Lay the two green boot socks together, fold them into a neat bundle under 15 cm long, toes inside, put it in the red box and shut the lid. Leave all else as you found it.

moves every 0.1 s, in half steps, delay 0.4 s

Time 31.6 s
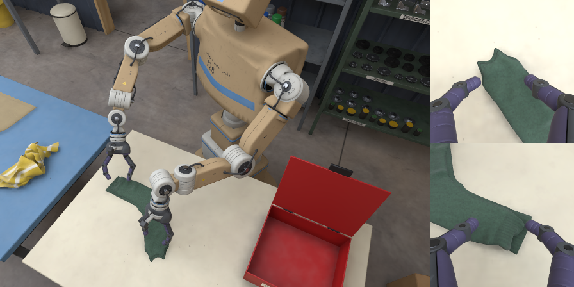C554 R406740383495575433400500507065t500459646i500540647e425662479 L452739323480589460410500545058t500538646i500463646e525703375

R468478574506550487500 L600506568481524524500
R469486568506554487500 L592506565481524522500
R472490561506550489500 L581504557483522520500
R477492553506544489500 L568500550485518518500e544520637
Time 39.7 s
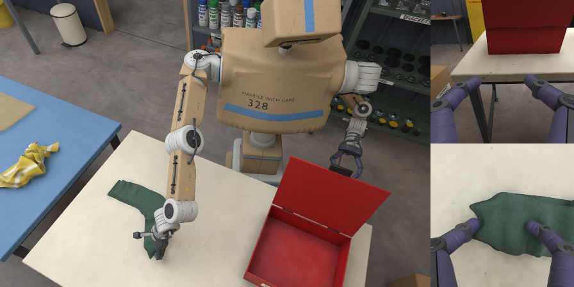C554 R450754320471596501483494598062t500461646i500540646e479669370 L631740385459517410409499541058t500538646i500463647e632700487

R500500514504500501500t500533488i500459481
R498496514t500521493i500475490
R500496512502500500500t500512497i500487497
R499496510504500501500t500506500i500494500
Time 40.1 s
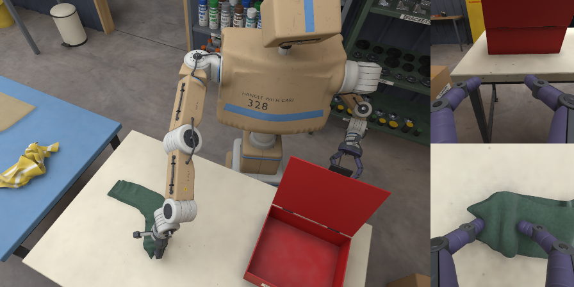C554 R450754321470596502483492598020t500479642i500516641e478669370 L631740385459517410409499541058t500538646i500463647e632700487

R499496510t500497503i500506504
R501496510502500500500t500490504i500515506
R499498510504500501500t500492503i500513505
R499500510504500501500t500493502i500510503
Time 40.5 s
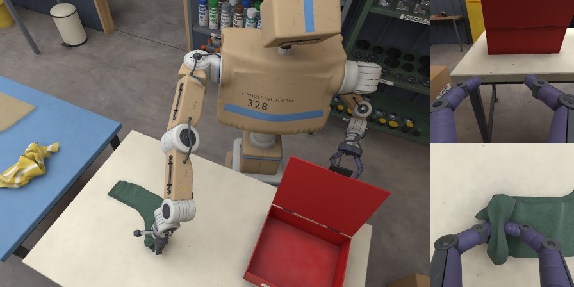C554 R450754323470595505483490598006t500486642i500508641e478669370 L631740385459517410409499541058t500538646i500463647e631700488

R501502510504500501500t500496502i500501501
R498502512506500501500t500507498i500485495
R500502512506500501500t500519493i500469486
R500502512506500499500t500528486i500459475
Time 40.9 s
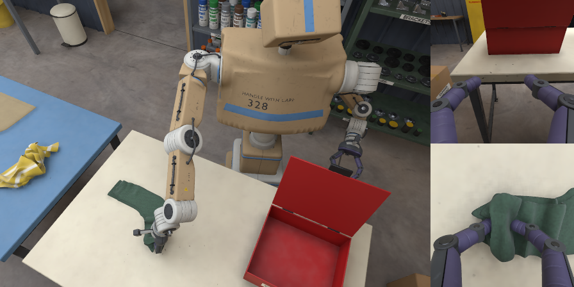C554 R450754324469595507483488598024t500481645i500521646e479669370 L631740385459517410409499541058t500538646i500463647e632700488

Rt500524487i500467479
R501498508502500500500t500524487i500467479
R501498508502500500500
R501498508502500500500
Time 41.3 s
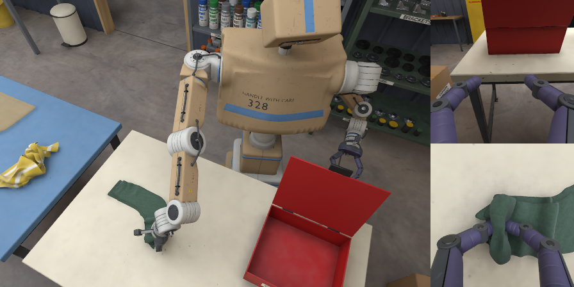C554 R450754326470595510483484597004t500488643i500509642e481671370 L631740385459517410409499541058t500538646i500463647e632700487

R501496510502500500500i500466478
R499496510502500500500t500524487e504506501
R495498509
R495496509498498500500i500466477e480490499
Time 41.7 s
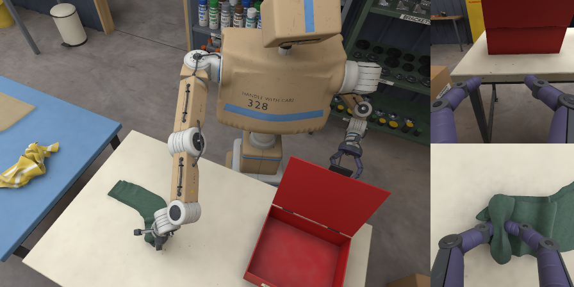C554 R450754327469594512483482597003t500489643i500509643e481671370 L631740385459517410409499541058t500538646i500463647e632700488

R494492513496494499500t500525486e443472502
R497482510494492499500e416458511
R495470505488488496500e392456526
R495464509482484496500e384458537
